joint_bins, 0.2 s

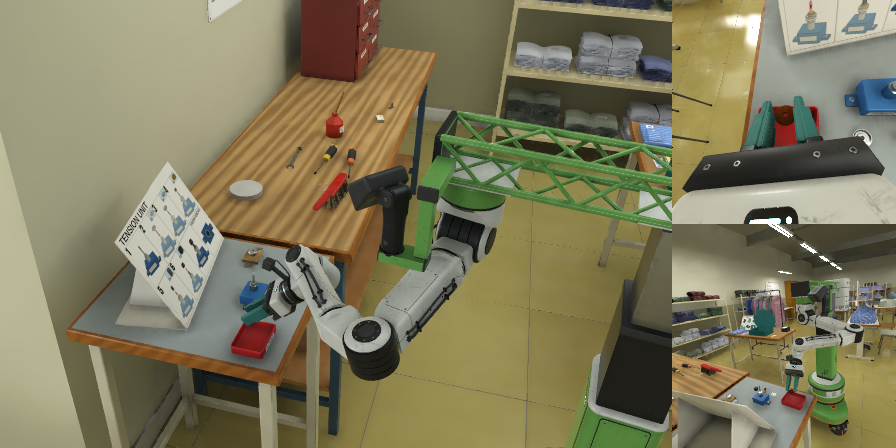R joints -81 79 100 129 -26 -70 105, 801 154 87, 75 22 -62, 29 -96 0, 28. Torso joints 447. Base. Camera 154 1249 1171, 30 -78 -54, -93 -38 3

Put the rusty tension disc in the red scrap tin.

127 126 130 127 131 127 126 53 128 128 128 128
